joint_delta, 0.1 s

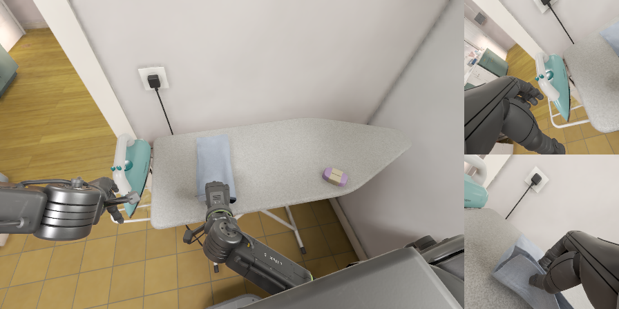R joints -6 11 -44 113 -52 -63 64, 437 -55 946, 49 -6 -87, 86 -15 49, 0, tips 12 28 105, 16 41 105, 4 40 106, -10 38 102, -23 40 92. L joints 116 40 -141 139 39 -70 125, 413 170 1062, 0 0 -100, -98 -20 0, 70, tips 12 2 105, 18 -81 105, 3 -80 106, -11 -81 102, -23 -78 90. Torso joints 870. Camera 124 -21 1533, 59 -18 -79, -29 -96 0

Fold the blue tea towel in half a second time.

R575504559533710462393501t502519493i501491496m500494497r500500500l500500500 Lt500500500i500500500m500500500r500500500l499497498
